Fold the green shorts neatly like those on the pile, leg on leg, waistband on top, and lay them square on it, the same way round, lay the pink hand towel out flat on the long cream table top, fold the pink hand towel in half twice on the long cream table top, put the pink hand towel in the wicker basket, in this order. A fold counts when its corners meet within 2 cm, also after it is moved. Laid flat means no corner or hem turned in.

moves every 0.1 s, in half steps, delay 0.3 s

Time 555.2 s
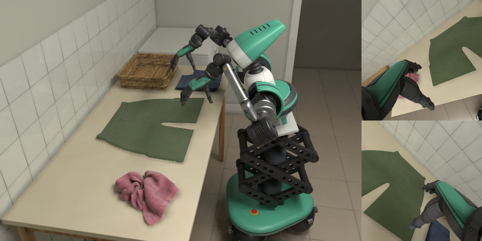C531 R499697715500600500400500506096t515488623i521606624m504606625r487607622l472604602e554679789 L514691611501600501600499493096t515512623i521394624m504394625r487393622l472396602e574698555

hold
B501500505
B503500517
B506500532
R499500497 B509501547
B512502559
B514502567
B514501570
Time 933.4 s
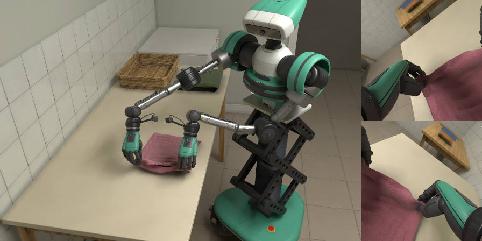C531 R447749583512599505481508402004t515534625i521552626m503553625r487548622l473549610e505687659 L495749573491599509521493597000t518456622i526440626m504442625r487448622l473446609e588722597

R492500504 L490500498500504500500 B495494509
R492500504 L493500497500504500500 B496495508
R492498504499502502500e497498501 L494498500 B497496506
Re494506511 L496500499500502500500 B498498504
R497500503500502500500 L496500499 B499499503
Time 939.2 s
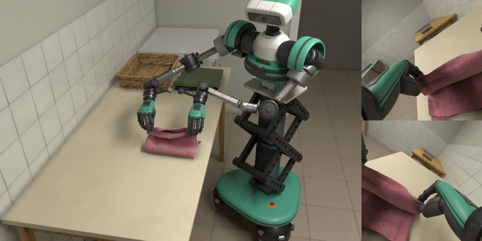C531 R457738634504595470476472407003t516535625i522553626m509554626r487548622l473549610e508700739 L505738623484595475518528594000t516455621i520438626m504443625r487448622l473446609e597718632

R508516518481504506500 L505514515482500504500e493490491
R507514515480504503500 L506514513482500504500e491488495
R509516516482504504500 L505516515482500504500e490490498
R509518516482504504500 L505518515482500504500i500527488e494498511
R508520518482504504500 L505520515483500504500e499508519
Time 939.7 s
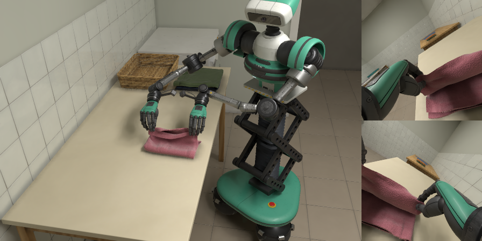C531 R459741638498589455474456414003t516536625i522553626m509555627r487548622l473549610e512705748 L506741627481589459516544589000t516455621i520438626m504443625r487448622l473446609e596715629

R509520516483504504500 L505522515484500503500m501513494e500510522
R510524514483504504500 L505522515484500503500
R506520513486504503500 L505518510486500503500
R505518510489504502500 L504516508488500504500l500501500
R504512508490502503500 L504512508
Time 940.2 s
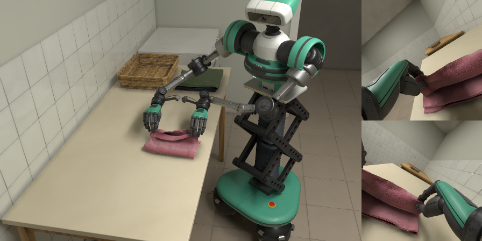C531 R461746642493581441473442423003t516536624i522553627m510555627r487548622l473549610e520713754 L508746630478581445513558580000t516454621i521438627m504442626r487448622l473446609e595715632

R502510505495502502500 L502508505496500500500
R501506503497502501500 L502504501496500500500r500501500
Lt504470482
hold
hold
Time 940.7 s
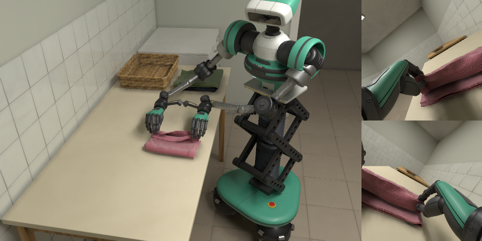C531 R462750644489574434473434430003t516536624i522554627m510555627r487548622l473549610e528720754 L508750632476574438512566574000t516454621i521438627m503442626r487448622l473447609e595717636

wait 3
R501498498t505541478i497475488 Lt504471483i498527489l500499500
R499496497t502528487i498485493m495492495r500506500l499505500 L499498497t502484491i499517493m501506496r500494500l499494501
R499496497t500502497i499505498m495508498r499516500l497520501 Lt499508501i498501498m501493499r500489500l498485501
R499498497t499485500i499517499m496516498r500523500l498524500 L501496498t497523503i497490499m500487499r500479500l500485500
R499498497t500482500i499519499m498517498r500519500l500516500 L501496498t498527503i498489499m500486499r500482500l501485499
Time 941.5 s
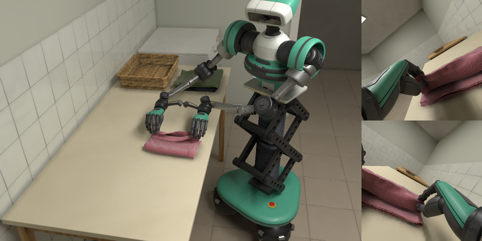C531 R462750644489574434472433431003t516537624i522554627m509555627r487548622l473549610e528721754 L509750632476574437512567574000t518454621i524438627m504442626r487448622l473447609e595717636

R499496497t500482501i499516499r501511499l501507499 L500496496t499522502i500489500r500489500l501490499
R501496498t500493500i500506499m500504500l502505499 Lt500508501i500496500m500496500
R501496498t500499501i500500499 L501498498t500501500
R499498497t500502500i500498500 L501498498t500498500i500501500m500501500
R499496497 L499496497t500498500m500501500
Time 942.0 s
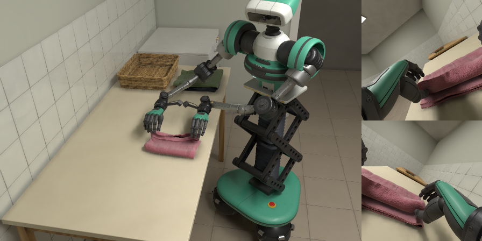C531 R461750643489574433472433431040t515519624i521575625m504574625r487573622l471572610e528721753 L508749631476574437512567574040t515481624i521426625m504426625r487426622l472426609e595716635

R499496497i500499501 L499496497
R499496497 L501498498
hold
hold
hold
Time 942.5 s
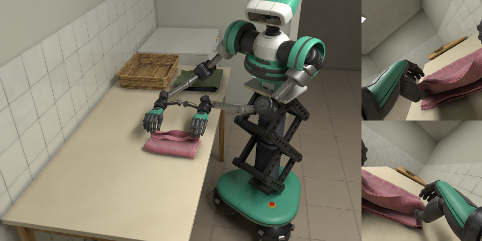C531 R461749642489574433472433431038t515520624i521573625m504574625r487573621l473576609e527720753 L508749630476574437512567574038t515480624i521427625m504427625r487426622l472425609e595716635

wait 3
R501500503 L501498503
R502500505 L500498504
R503498510 L502498507502500501500
R504498512502500501500 L504500512
R503498514503498499500 L505500515
R505498515 L504498517503500499500
R504498517502500501500 L504496517
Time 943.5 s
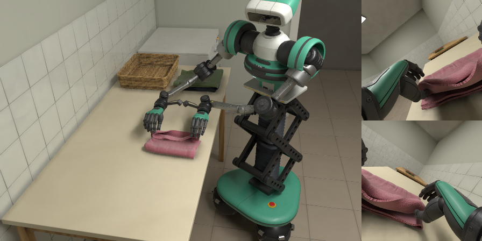C531 R461749643489574433472433431038t515520624i521573626m504574625r487573621l473576609e528720754 L508749631476574437512566574038t515479624i521427625m504427625r487426622l472425609e595716635

R506500519502500501500 L504498518
R506498519 L504498518502500501500
R506498517503500499500 L504498518
R503498514 L505498515503500499500
R504500512 L504500512
